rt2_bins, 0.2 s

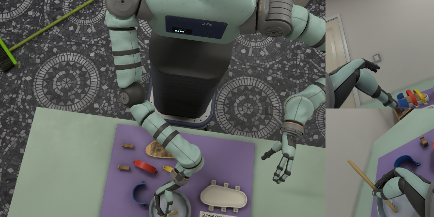R 689 -10 99, 98 18 -11, 10 -86 -51, 2, tips 13 32 105, 17 47 105, 3 46 105. L 506 280 221, 71 -41 -57, -68 -19 -71, 81, tips 13 10 103, 18 -89 104, 3 -89 105. Base. Camera 642 -23 1170, -27 -4 -96, -15 99 0

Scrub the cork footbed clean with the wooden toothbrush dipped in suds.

0 123 127 148 130 128 126 255 128 128 128 128 128 128 128 128 128 128 128 128 128 128 128 0 128 128 128 128 128 128 128 128 128 128 128 128
